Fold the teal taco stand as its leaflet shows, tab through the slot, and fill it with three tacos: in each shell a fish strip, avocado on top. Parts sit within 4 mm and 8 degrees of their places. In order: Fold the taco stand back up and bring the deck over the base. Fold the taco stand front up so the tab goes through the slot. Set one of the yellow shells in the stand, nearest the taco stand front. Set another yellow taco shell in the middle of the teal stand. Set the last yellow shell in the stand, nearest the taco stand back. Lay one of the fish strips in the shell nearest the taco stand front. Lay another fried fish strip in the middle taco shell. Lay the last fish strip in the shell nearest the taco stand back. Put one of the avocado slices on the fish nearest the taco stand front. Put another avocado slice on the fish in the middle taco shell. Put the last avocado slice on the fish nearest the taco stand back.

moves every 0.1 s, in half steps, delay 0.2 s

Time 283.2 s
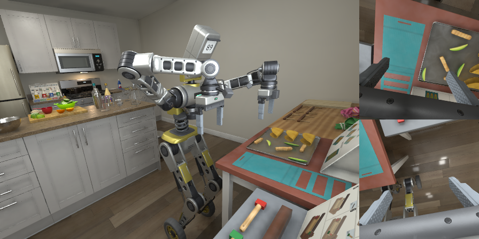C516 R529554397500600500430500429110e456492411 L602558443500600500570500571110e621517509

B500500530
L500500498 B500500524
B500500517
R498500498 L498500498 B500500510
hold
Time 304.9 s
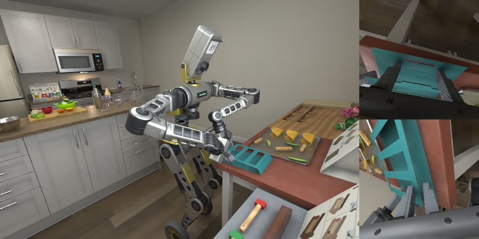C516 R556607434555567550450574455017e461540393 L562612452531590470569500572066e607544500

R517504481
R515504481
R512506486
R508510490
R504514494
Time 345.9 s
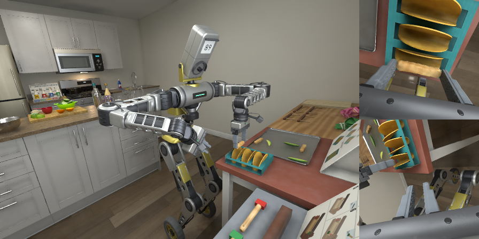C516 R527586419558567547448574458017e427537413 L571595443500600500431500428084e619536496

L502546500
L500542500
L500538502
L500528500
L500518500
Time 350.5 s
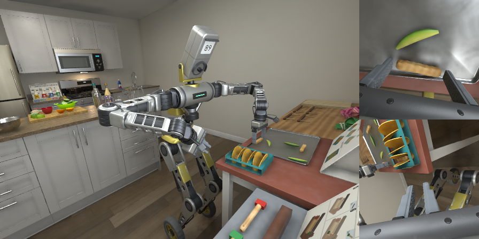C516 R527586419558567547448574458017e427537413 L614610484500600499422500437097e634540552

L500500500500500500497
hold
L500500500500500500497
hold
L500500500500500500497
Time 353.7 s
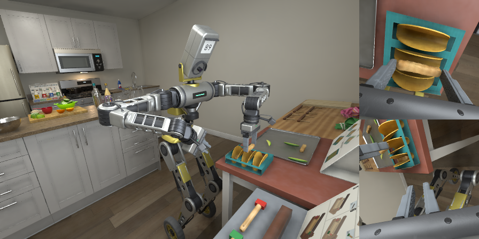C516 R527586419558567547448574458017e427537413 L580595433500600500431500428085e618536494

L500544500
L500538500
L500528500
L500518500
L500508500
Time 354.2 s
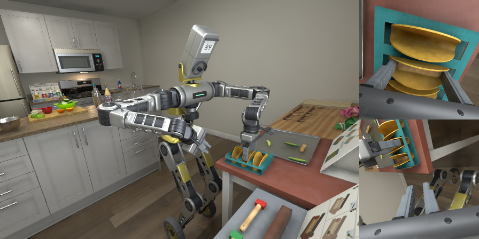C516 R527586419558567547448574458017e427537413 L580607433500600500431500428085e617542494

hold
hold
L500500500500500502512
hold
L500500500500500500500
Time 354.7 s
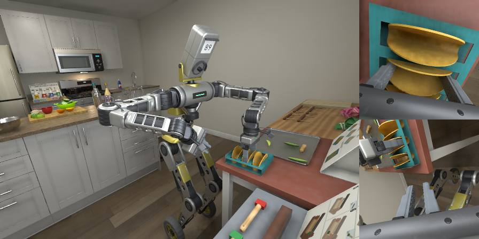C516 R527586419558567547448574458017e427537413 L580610433500600500431500428085e617544494

hold
L500488500
L500468500
L500450500
L500440502
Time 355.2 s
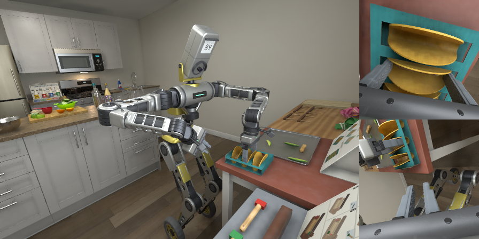C516 R527586419558567547448574458017e427537413 L580609433500600500431500428097e617543494

L516444505
L544460510
L573478517
L593490521
L601496523
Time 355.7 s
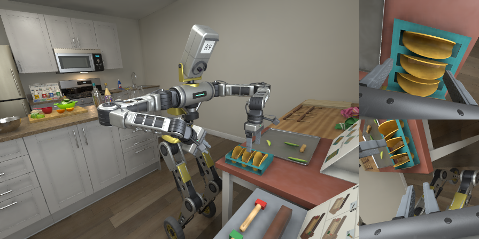C516 R527586419558567547448574458017e427537413 L587595435500600500431500428097e620537497

L603498524500502500500
L603502524
L603506524
L601510525
L601514525
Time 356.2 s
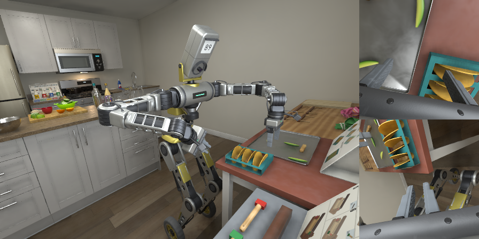C516 R527586419558567547448574458017e427537413 L612594441499600500430499429097e629536512

L601516525
L603518524
L601516525
L599516525
L587514521
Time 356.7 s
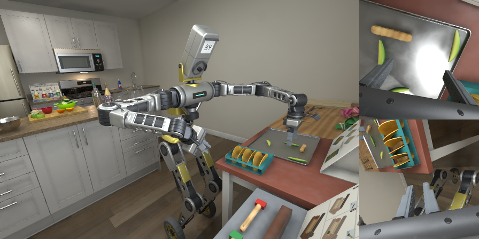C516 R527586419558567547448574458017e427537413 L643598449499600500430499428097e632538520

L567510516
L540506509500502498500
L516502503
hold
hold
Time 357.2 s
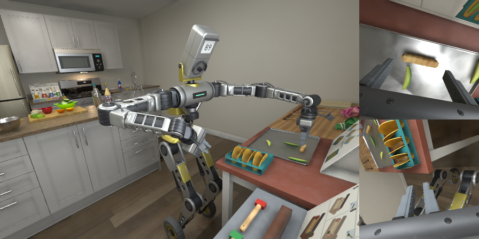C516 R527586419558567547448574458017e427537413 L661601454500600500429500429097e631540519

L500514496
L500528496
L498536498
L500534498
L500526498
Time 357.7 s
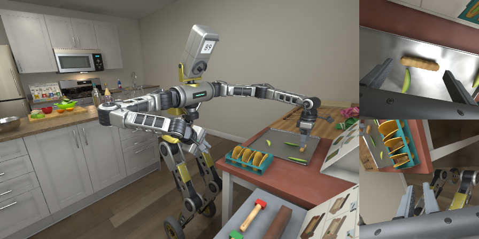C516 R527586419558567547448574458017e427537413 L661605453500600500430500429097e631541518

L500518500
hold
L500502500
hold
hold
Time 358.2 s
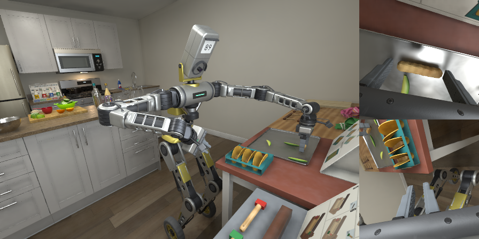C516 R527586419558567547448574458017e427537413 L661610453500600500430500429097e630544518

L500500500500500500497
hold
L500500500500500500497
hold
L500500500500500500497
hold
L500500500500500500497
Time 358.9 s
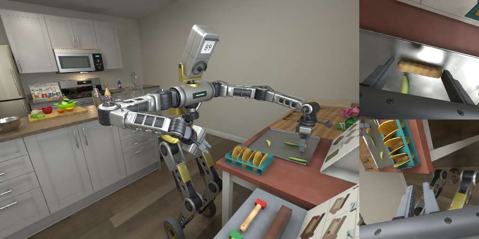C516 R527586419558567547448574458017e427537413 L661610453500600500430500429091e630544518

hold
hold
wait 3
L496480498
L488462496
L461460485
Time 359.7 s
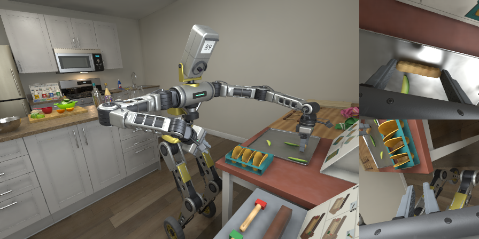C516 R527586419558567547448574458017e427537413 L661610453500600500430500429085e630544518

L431466472e500478500
L413468465e498478490
L405470463e495482480
L401472461500498500500
L401470459
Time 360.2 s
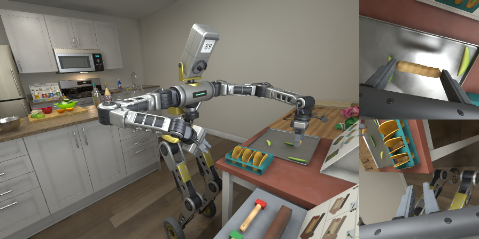C516 R527586419558567547448574458017e427536413 L650601449500600500430500429085e631539518

L399476459
L399486459
L399496459
L397500460
L397502460
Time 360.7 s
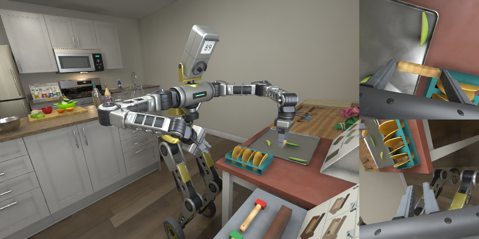C516 R527586419558567547448574458017e427537413 L620594436501600500430500428085e627536508

L403502461500498502500
L421502469
L443500478
L472500489
hold
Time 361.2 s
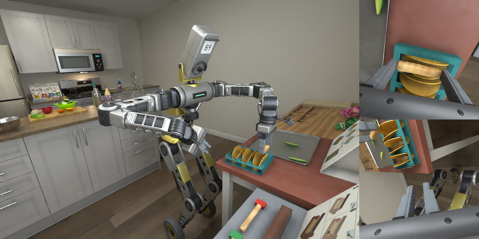C516 R527586419558567547448574458017e427537413 L594594426500600500431500428085e617536494

hold
hold
L500516500
L500534500
L500544500
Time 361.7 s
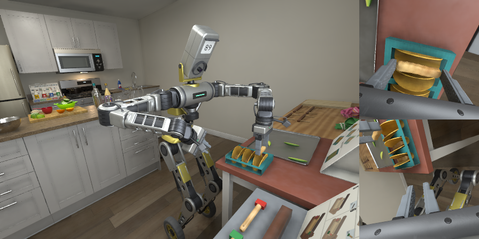C516 R527586419558567547448574458017e427537413 L590594424500600500431500428085e616536492

L500546500
L500544500
L500538500
L500526500
L500518502
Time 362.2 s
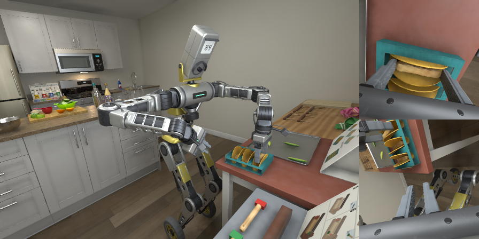C516 R527586419558567547448574458017e427537413 L590606424500600500431500428085e615542491

hold
hold
L500500498
hold
L500500500
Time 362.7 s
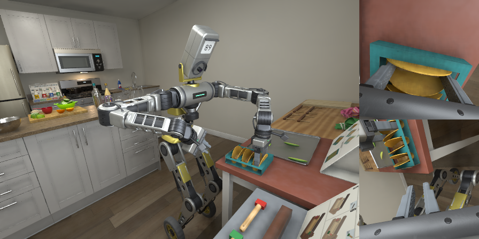C516 R527586419558567547448574458017e427537413 L590610424500600500431500428085e615544491

L500500500502500500509
hold
L500500500
hold
L500494500
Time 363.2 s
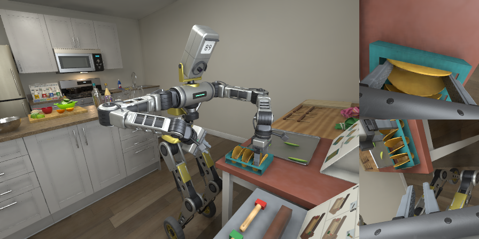C516 R527586419558567547448574458017e427537413 L590610424500600501431500428094e614544491

L500476500
L500458500
L500446500
L504444506
L515452522500496500500
